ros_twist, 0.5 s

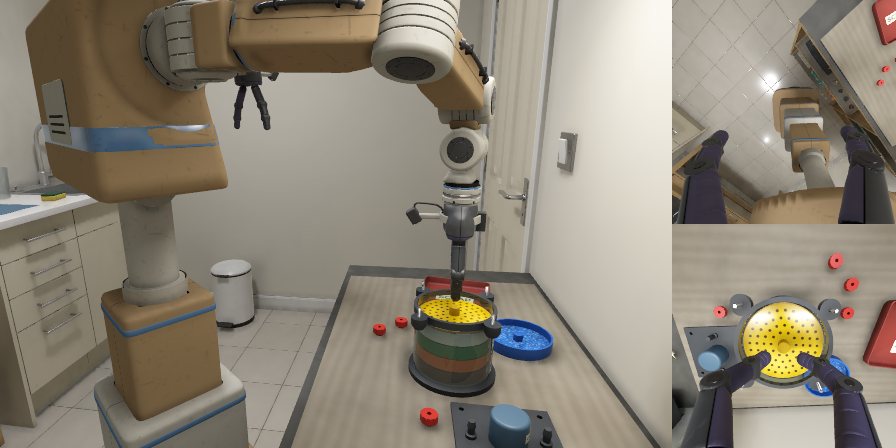R 341 -502 176, 1 1 -100, 83 56 1, 29, tips 0 -23 146, 0 23 147. L 327 117 444, 0 0 -100, 0 -100 0, 126, tips 0 75 146, 0 -74 147. Base. Camera -256 -869 467, 64 72 -25, 75 -67 -2

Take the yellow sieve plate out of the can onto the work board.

right_twist: {linear: {x: 0.002, y: -0.002, z: -0.066}, angular: {x: 0.00, y: 0.00, z: -0.02}}
right_gripper: {position: 0.028}
right_thumb: {thumb_x: 0.000, thumb_y: 0.005, thumb_z: 0.000}
right_index: {index_x: 0.000, index_y: -0.005, index_z: 0.001}
left_twist: {linear: {x: 0.000, y: 0.000, z: 0.000}, angular: {x: 0.00, y: 0.00, z: 0.00}}
left_gripper: {position: 0.126}
left_thumb: {thumb_x: 0.000, thumb_y: 0.000, thumb_z: 0.000}
left_index: {index_x: 0.000, index_y: 0.000, index_z: 0.000}
cmd_vel: {linear: {x: 0.000, y: 0.000}, angular: {z: 0.000}}
